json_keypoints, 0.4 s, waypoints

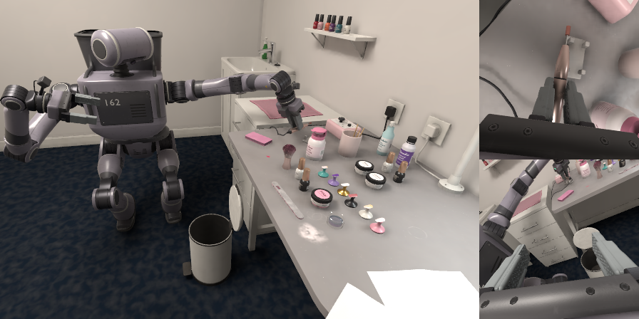R 410 -57 905, -9 96 -27, 96 1 -27, 94. L 448 685 813, -3 48 -88, 88 43 20, 19. Camera 1355 181 1229, -83 24 -50, 26 97 4
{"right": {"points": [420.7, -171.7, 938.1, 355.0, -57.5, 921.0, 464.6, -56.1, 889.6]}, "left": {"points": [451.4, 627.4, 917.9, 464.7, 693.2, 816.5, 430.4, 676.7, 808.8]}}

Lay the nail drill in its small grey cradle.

{"right": {"points": [420.8, -171.7, 937.7, 355.2, -57.5, 920.5, 464.8, -56.1, 889.2]}, "left": {"points": [451.7, 623.9, 920.0, 460.8, 685.4, 816.8, 443.5, 676.5, 811.9]}}
